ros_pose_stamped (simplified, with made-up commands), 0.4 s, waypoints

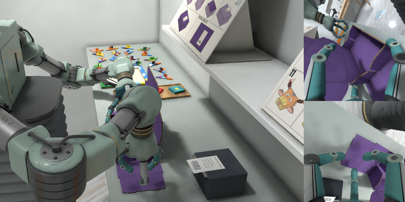R 455 -237 805, 0 11 -99, -3 99 11, 46, tips 0 -32 135, 27 15 133, -26 15 133. L 448 64 842, 1 -94 -34, -87 16 -47, 142, tips 0 88 142, 51 -30 152, -79 -45 140. Base. Camera 381 -949 1386, 13 89 -44, 99 -14 1
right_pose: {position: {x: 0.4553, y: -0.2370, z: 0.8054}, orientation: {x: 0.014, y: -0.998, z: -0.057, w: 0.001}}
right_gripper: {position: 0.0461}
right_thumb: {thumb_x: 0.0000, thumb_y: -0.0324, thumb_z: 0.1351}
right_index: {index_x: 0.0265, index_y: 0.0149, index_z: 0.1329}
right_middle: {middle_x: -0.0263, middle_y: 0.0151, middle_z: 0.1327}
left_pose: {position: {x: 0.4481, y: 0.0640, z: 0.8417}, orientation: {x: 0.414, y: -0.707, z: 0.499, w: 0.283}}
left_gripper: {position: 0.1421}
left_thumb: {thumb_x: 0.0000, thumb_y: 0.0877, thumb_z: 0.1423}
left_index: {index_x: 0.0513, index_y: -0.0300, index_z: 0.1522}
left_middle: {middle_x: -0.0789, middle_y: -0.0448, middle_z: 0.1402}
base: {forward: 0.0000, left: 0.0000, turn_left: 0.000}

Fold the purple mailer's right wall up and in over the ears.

right_pose: {position: {x: 0.4561, y: -0.2367, z: 0.7805}, orientation: {x: 0.014, y: -0.998, z: -0.057, w: 0.000}}
right_gripper: {position: 0.0448}
right_thumb: {thumb_x: 0.0000, thumb_y: -0.0308, thumb_z: 0.1329}
right_index: {index_x: 0.0260, index_y: 0.0153, index_z: 0.1327}
right_middle: {middle_x: -0.0261, middle_y: 0.0150, middle_z: 0.1328}
left_pose: {position: {x: 0.4479, y: 0.0637, z: 0.8415}, orientation: {x: 0.414, y: -0.706, z: 0.499, w: 0.285}}
left_gripper: {position: 0.1275}
left_thumb: {thumb_x: 0.0000, thumb_y: 0.0851, thumb_z: 0.1434}
left_index: {index_x: 0.0516, index_y: -0.0303, index_z: 0.1521}
left_middle: {middle_x: -0.0769, middle_y: -0.0408, middle_z: 0.1426}
